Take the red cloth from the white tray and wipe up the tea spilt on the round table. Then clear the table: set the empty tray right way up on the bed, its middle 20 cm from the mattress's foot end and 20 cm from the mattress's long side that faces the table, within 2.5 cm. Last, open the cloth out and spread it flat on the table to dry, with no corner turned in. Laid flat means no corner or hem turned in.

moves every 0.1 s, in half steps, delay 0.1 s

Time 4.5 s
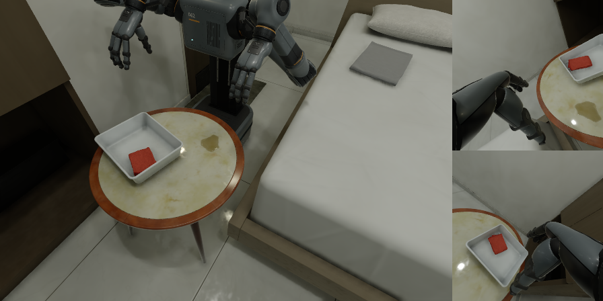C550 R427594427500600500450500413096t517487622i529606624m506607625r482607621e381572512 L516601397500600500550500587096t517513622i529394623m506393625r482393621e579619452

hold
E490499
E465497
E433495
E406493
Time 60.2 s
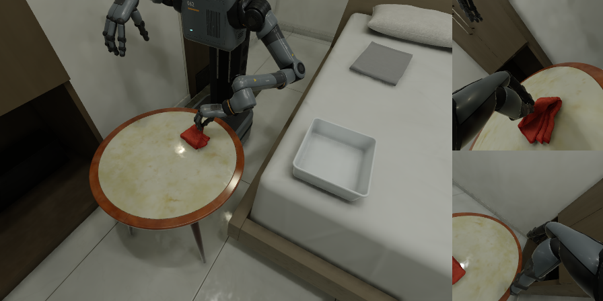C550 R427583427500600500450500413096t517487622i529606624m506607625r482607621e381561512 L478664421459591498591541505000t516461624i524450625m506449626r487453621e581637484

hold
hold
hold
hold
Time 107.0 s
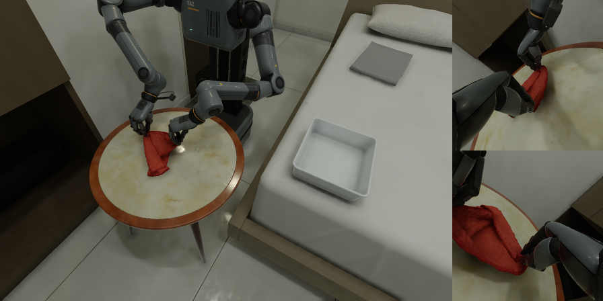C550 R417672415490598482452479415000t516538624i524551625m506550625r487548621e387579501 L457666403486599499599514509000t515459624i524451624m506449625r487453621e554639459

hold
hold
hold
hold
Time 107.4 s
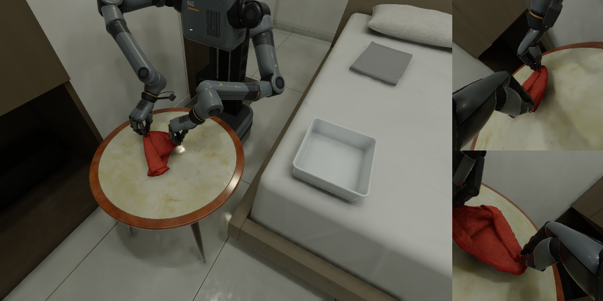C550 R417672415490598482452479415000t516538624i524551625m506550625r487548621e387579501 L457666403486599499599514509000t515459624i524451624m506449625r487453621e554639459

hold
hold
hold
hold
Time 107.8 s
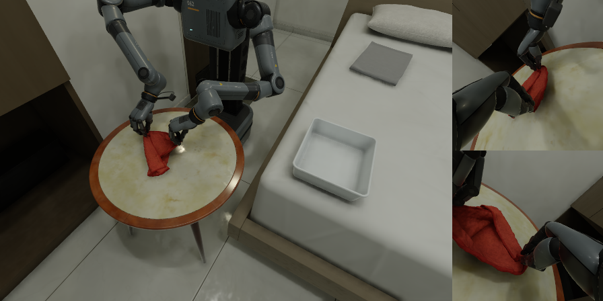C550 R417672415490598482452479415000t516538624i524551625m506550625r487548621e387579501 L457666403486599499599514509000t515459624i524451624m506449625r487453621e554639459

hold
R503462494497504494500 L502468486500494500500
R507426487493508489500 L507434473502490502500
R508410485490508485500 L511420469502488504500
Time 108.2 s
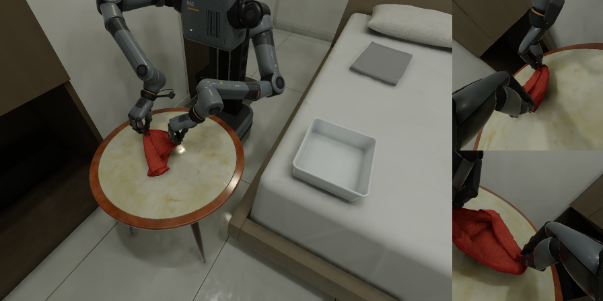C550 R418666413492598480449479416000t516538624i524551625m506550625r487548621e386578502 L457662400486599498598514512000t515458624i524451624m506449625r487453621e554638458

R509412487492508485500 L510422467502488504500
R508410485492508485500 L508424465502488504500
R508414483492508485500 L508424465504488504500
R504416477492508485500 L506426461504488504500
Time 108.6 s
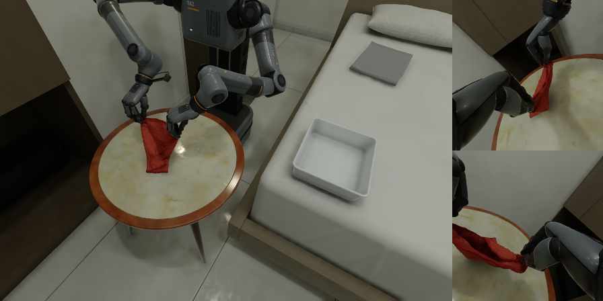C550 R420647410502597474442480421000t516538624i524551625m506550625r487548621e383570506 L459645393484599499596516521000t515458624i524451624m506449625r487453621e553633453

R501424470492508485500 L501430456502490502500
R496430460493506487500 L496436448502490502500
R491438453495504488500 L494438440500492504500
R486444445495504490500 L489444435500492504500
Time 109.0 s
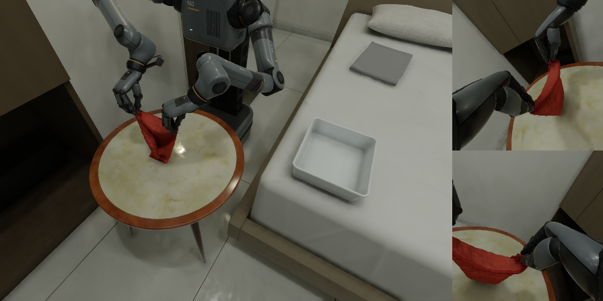C550 R420631403510594468436482425000t516538624i524551625m506550625r487548621e383565508 L459630382482598501594517529000t515458624i524451624m506449625r487453621e548626445

R486446441493504491500 L487446431500492504500
R483448439493504491500 L487448431500492504500
R484452443495504492500 L487450435500492504500
R490470465 L492470459500496504500
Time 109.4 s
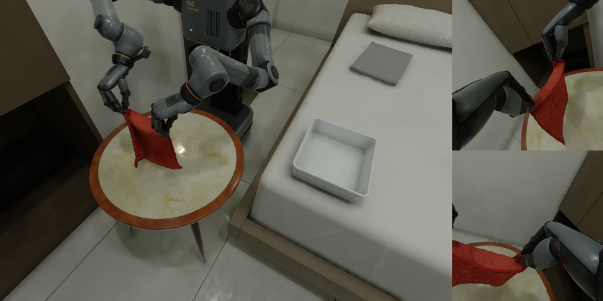C550 R416619390516592464432484428000t516538624i524551625m506550625r487548621e386565504 L456619368479598501592519534000t515458624i524451624m506449625r487453621e540616437

R497490488498500498500
L500500500
hold
hold
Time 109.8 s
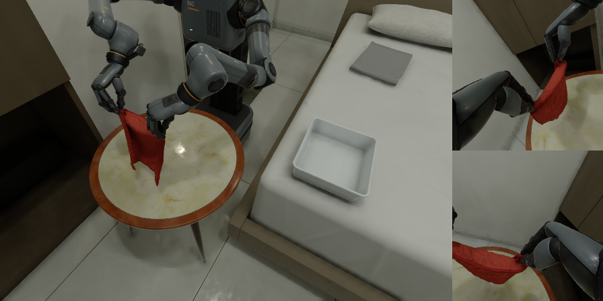C550 R416616387517591463432484428000t516538624i524551625m506550625r487548621e387565503 L455616364478598501591520535000t515458624i524451624m506449625r487453621e536612435

L500500500
hold
hold
hold
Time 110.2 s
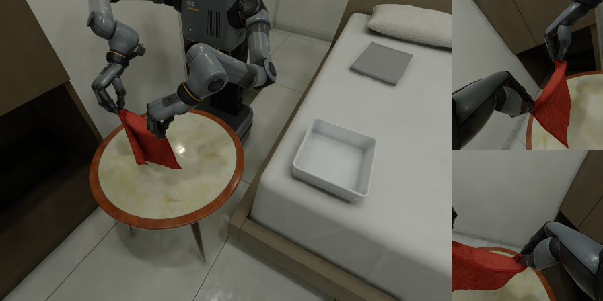C550 R416617387517591463432484428000t516538624i524551625m506550625r487548621e387565503 L455616364478598501591520535000t515458624i524451624m506449625r487453621e536612435

hold
hold
hold
hold
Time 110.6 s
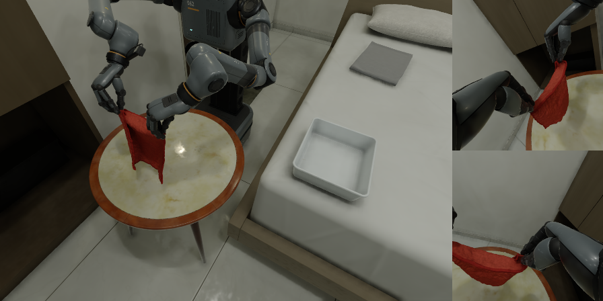C550 R416617387517591463432484428000t516538624i524551625m506550625r487548621e387565503 L455616364478598501591521535000t515458624i524451624m506449625r487453621e536612435

hold
hold
hold
hold
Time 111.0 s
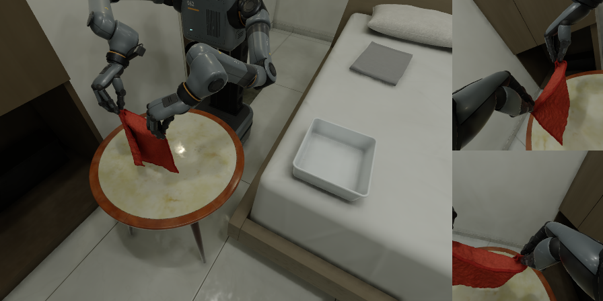C550 R416617387517591463432484428000t516538624i524551625m506550625r487548621e387565503 L455616364478598501591521535000t515458624i524451624m506449625r487453621e536612435

hold
hold
hold
hold
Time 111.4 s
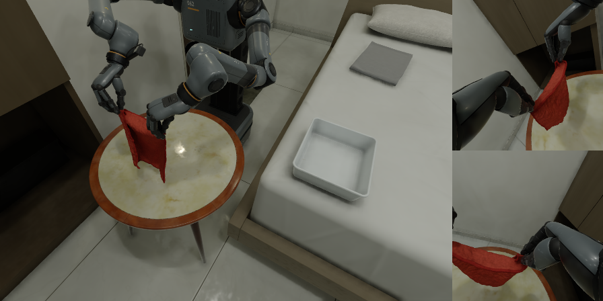C550 R416617387517591463432484428000t516538624i524551625m506550625r487548621e387565503 L455616364478598501591521535000t515458624i524451624m506449625r487453621e536612435

hold
hold
hold
hold
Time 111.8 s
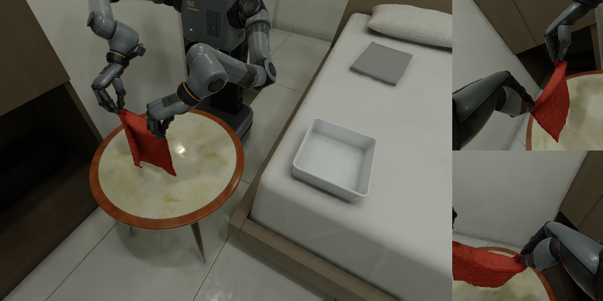C550 R416617387517591463432484428000t516538624i524551625m506550625r487548621e387565503 L455616364478598501591521535000t515458624i524451624m506449625r487453621e536612435

hold
hold
hold
hold
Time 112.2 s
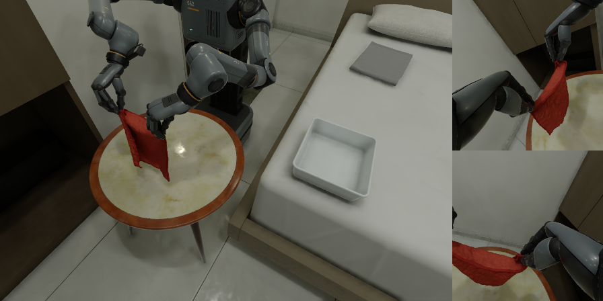C550 R416617387517591463432484428000t516538624i524551625m506550625r487548621e387565503 L455616364478598501591521535000t515458624i524451624m506449625r487453621e536612435

hold
hold
hold
hold
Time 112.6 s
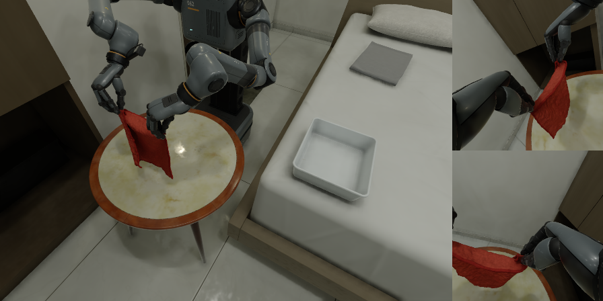C550 R416617387517591463432484428000t516538624i524551625m506550625r487548621e387565503 L455616364478598501591521535000t515458624i524451624m506449625r487453621e536612435

hold
hold
hold
hold
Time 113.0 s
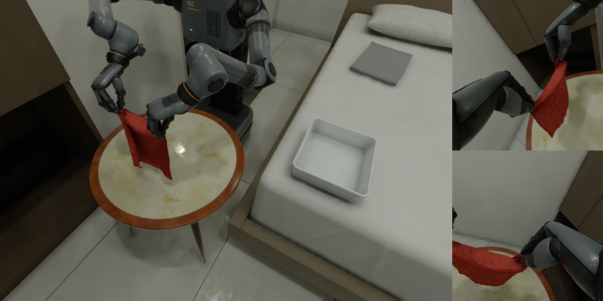C550 R416617387517591463432484428000t516538624i524551625m506550625r487548621e387565503 L455616364478598501591521535000t515458624i524451624m506449625r487453621e536612435

hold
hold
hold
hold
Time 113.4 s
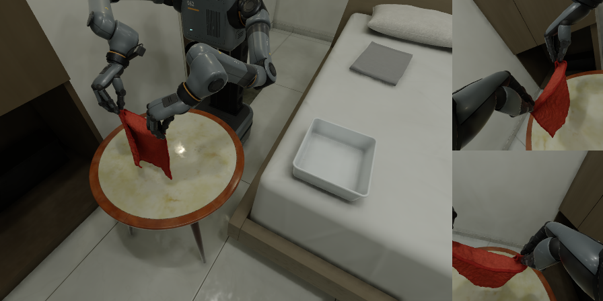C550 R416617387517591463432484428000t516538624i524551625m506550625r487548621e387565503 L455616364478598501591521535000t515458624i524451624m506449625r487453621e536612435

hold
hold
hold
hold
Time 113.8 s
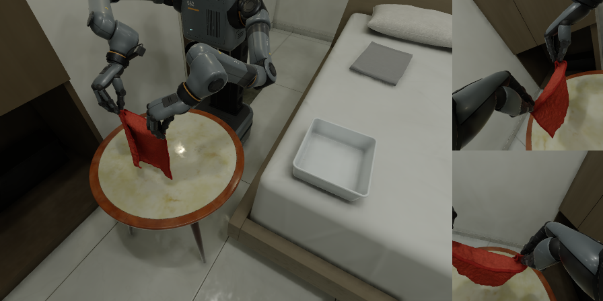C550 R416617387517591463432484428000t516538624i524551625m506550625r487548621e387565503 L455616364478598501591521535000t515458624i524451624m506449625r487453621e536612435

hold
hold
hold
hold
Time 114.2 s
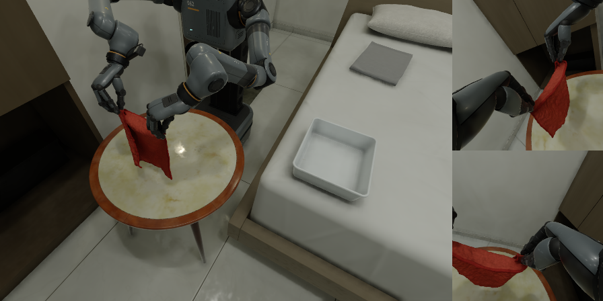C550 R416617387517591463432484428000t516538624i524551625m506550625r487548621e387565503 L455616364478598501591521535000t515458624i524451624m506449625r487453621e536612435

hold
hold
R500498502505512493500 L502500502500498500500
R498498504509526489500 L504500504500496500500
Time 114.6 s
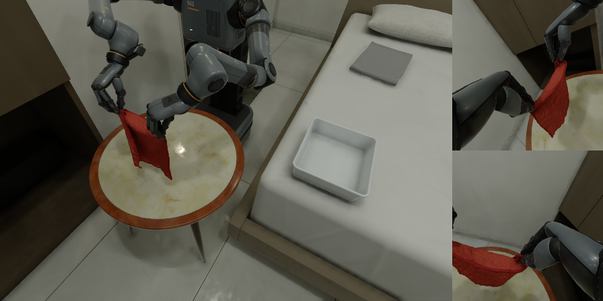C550 R416617387517592464431485429000t516538624i524551625m506550625r487548621e387565503 L455616364478598501591521535000t515458624i524451624m506449625r487453621e536612435

R499498506511530487500 L506500503500496500500
R501500506510530485500 L508500501500496500500
R499500506510530485500 L506498501500496500500
R499500506513530487500 L506498503500496500500
